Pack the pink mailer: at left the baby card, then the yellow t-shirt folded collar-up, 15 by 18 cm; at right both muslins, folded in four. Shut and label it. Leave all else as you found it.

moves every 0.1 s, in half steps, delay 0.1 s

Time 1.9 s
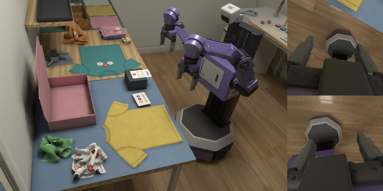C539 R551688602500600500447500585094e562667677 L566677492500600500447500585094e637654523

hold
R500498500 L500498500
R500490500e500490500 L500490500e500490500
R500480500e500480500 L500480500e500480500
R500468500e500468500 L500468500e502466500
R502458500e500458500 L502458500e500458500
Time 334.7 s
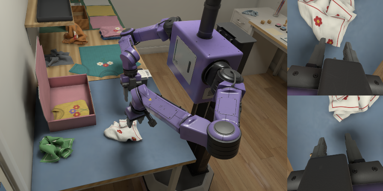C539 R500698480509595471404500471043e491661578 L504696439490596526583494555042e567628365

R499500504500500500497 L495506513500464492500
R499500504500500500497 L494506511500460492500
R499500504 L495508513500458492497e476500511
R501500504 L495508513500456492500e479500508
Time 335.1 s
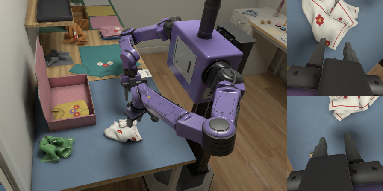C539 R500698481509595471404500470040e491661579 L503698441489597523568490573039e563627366

R501498504 L495508513500456490500e474498511
R501498504 L495508513500456490500e474494511
R499500506 L495510515500456490500e474494511
L495510515500456490500
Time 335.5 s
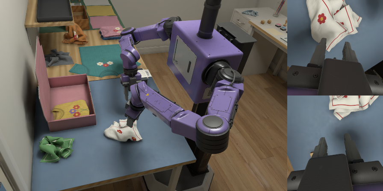C539 R500698481508595471404500471040e491661579 L502699443489597520544487589039e559627368

R499500506500500500497 L495510515500454490497
L495510515500454492500
R501500504 L495510515500454492500
R501500504 L495512513500456492500e475496515
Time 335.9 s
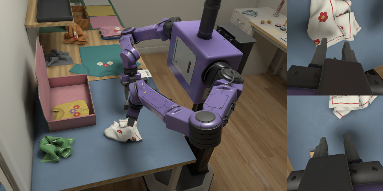C539 R500698482508595471404500471037e492661580 L501701446489598517517485597036e554625371

R501500506 L495512513500458490500e471498518
L497512515500460490500e476500513
R499500504 L495512515500460492497
R499500504 L497512513500462492500
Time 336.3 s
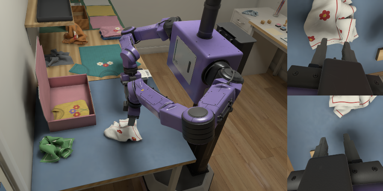C539 R500698483508595471404500471037e492661581 L501703449491599514490485598034e549624374

R501500504 L497512513500464492500
R501500504 L496512511500468492500
R501500504500500500497 L497512513499470494500
L496512511499474496500
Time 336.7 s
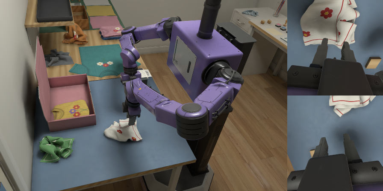C539 R500698484508595471404500471034e492660582 L500706451493599512469486594033e545623377

L496512511499476496500e482504514
R500500502 L496512509501480496500e487508509
L498512509501482496500e489508508
L499514506502488498500
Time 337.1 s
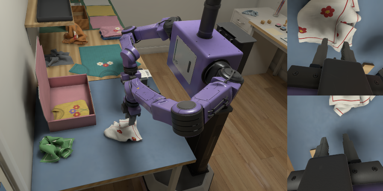C539 R500698484509595471404500471034e493660582 L499708453494599511456487589033e542624379

L499514506500492498500
L499514506
L499516504
L499520504
